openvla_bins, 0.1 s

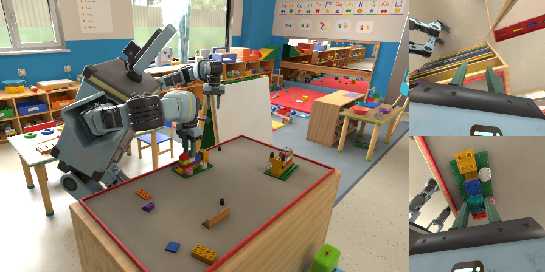R -62 71 1158, -1 92 38, 69 29 -66, 36. L 48 -160 1520, -2 93 38, 97 -8 24, 42. Base. Camera 598, 2 -92 -38

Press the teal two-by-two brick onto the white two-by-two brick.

128 128 128 128 128 128 98 128 128 128 128 128 128 98 128 128 128
